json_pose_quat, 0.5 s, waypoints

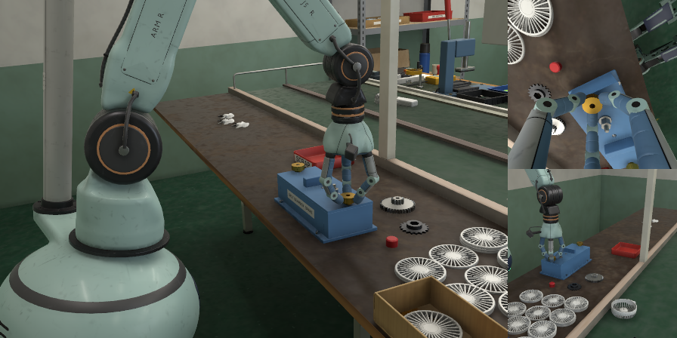R 338 -136 87, 0 0 -100, -32 95 0, 23, tips 0 -19 146, 16 10 146, -17 10 146. Camera -306 -776 466, 53 78 -33, 82 -58 -7
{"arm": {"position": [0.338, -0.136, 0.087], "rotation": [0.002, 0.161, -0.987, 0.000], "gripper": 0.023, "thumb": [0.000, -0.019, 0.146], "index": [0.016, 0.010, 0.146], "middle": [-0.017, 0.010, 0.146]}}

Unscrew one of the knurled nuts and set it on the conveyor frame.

{"arm": {"position": [0.338, -0.136, 0.088], "rotation": [0.001, 0.100, -0.995, 0.000], "gripper": 0.032, "thumb": [0.000, -0.024, 0.147], "index": [0.020, 0.012, 0.146], "middle": [-0.020, 0.012, 0.146]}}
